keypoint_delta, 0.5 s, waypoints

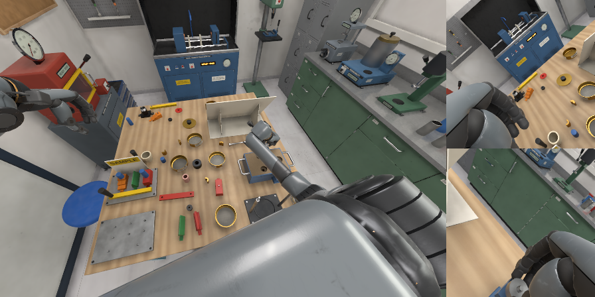R 252 686 526, -3 100 1, 88 2 48, 22, tips 18 26 123, 25 64 124, 6 65 123, -14 42 57. L -388 301 304, 0 100 1, 13 1 -99, 26, tips 16 -25 124, 25 -68 124, 6 -68 125, -13 -40 67. Base. Head -22 54. Camera 1647, 0 81 59, 100 0 0

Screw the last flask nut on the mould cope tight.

R499501500489499527519499470t500495500i501508500m500507501r500499502 L500500500501500496500500505t500500500i500500500m500500500r500500500
